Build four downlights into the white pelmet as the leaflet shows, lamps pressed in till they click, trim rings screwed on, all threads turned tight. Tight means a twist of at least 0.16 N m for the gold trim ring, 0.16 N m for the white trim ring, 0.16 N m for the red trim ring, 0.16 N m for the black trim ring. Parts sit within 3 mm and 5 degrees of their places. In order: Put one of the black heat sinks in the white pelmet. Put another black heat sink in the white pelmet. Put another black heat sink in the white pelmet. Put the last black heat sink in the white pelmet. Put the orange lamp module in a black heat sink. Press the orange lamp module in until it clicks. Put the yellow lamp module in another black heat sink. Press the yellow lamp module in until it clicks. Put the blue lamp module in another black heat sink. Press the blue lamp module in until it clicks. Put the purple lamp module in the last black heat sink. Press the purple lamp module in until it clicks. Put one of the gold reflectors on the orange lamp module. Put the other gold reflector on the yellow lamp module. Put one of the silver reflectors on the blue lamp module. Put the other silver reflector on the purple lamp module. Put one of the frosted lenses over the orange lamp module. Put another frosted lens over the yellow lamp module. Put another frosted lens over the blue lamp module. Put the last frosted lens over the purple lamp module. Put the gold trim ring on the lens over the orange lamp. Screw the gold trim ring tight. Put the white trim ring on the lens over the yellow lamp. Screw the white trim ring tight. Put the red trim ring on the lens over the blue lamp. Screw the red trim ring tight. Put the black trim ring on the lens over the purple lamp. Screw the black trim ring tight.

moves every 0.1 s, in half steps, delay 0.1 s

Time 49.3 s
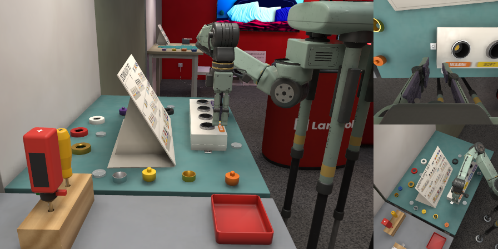C520 R529577470500600501498499600031e524528561

R512506380
R510510381499500501497e466500378
R510516384
R510522390
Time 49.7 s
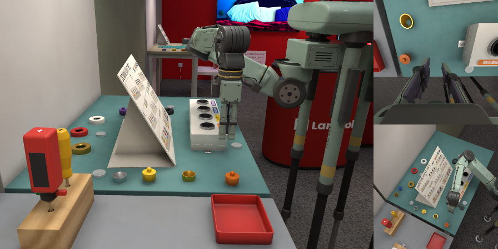C520 R531579446500600501498499600028e514529536

R506522407497500500500
R504520428
R502514458
R499508479
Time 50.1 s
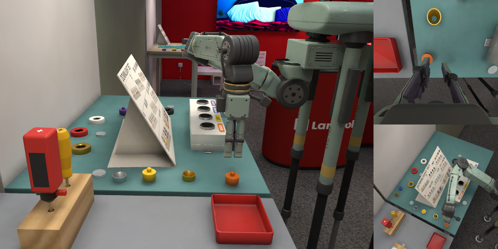C520 R533583428500600501498499600028e512530516

R497502491
hold
R500500500
R500500500
hold
